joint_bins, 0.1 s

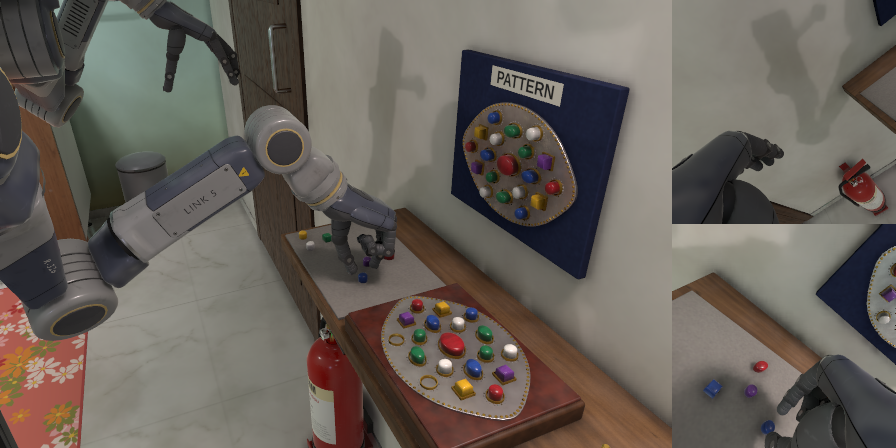R joints -78 35 66 105 -36 -79 -1, 477 -48 32, 0 0 -100, 100 0 0, 9, tips 15 30 125, 15 64 125, 7 43 75, -10 40 66, -21 40 60. L joints -89 -66 137 129 80 -107 21, 334 341 232, 0 0 -100, -100 0 0, 96, tips 15 12 123, 21 -106 124, 4 -106 125, -13 -107 122, -28 -104 102. Torso joints 568. Base. Camera 227 -611 424, 31 83 -47, 93 -37 -4

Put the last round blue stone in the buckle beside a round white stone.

127 126 129 126 130 131 130 24 128 128 128 128 128 128 128 128 128 128 128 128 128 128 128 128 128 128 128 128 128 128 255 128 128 128 128 128 128 128 128 128 128 128 128 128 128 128 128 128 128 128
